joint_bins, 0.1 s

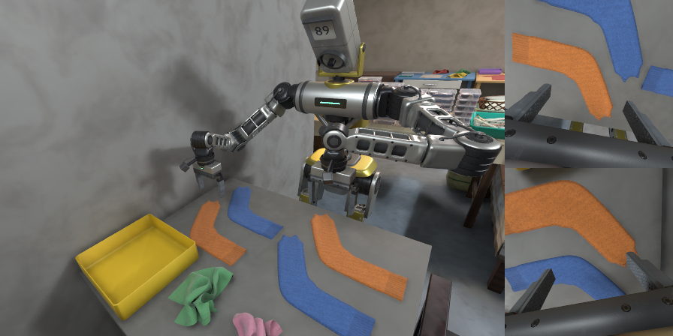R joints 36 38 -21 94 48 -115 21, 460 -315 139, 0 0 -100, 0 -100 0, 109. L joints 78 41 -79 116 -97 96 -106, 382 130 194, 0 0 -100, 0 -100 0, 110. Torso joints 447. Base. Camera 970 351 637, -67 -58 -45, -62 78 -8

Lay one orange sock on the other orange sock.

126 134 126 131 133 133 134 177 129 120 127 121 124 127 127 169 129 128 128 128
